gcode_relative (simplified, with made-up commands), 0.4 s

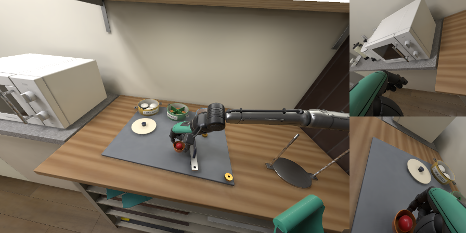R 450 -193 63, 0 0 -100, 88 47 0, 27, tips 15 16 124, 15 74 125, 7 44 67, -10 41 59, -22 41 53. L 418 331 313, 0 0 -100, -98 -17 0, 96, tips 15 12 123, 21 -106 124, 4 -106 125, -13 -107 122, -28 -104 102. Base. Camera 151 -34 459, 74 -32 -59, -36 -93 5

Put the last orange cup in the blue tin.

T1 G91 G1 X40.8 Y-67.2 Z34.8 A0.1 B0.2 C6.9 S12.6
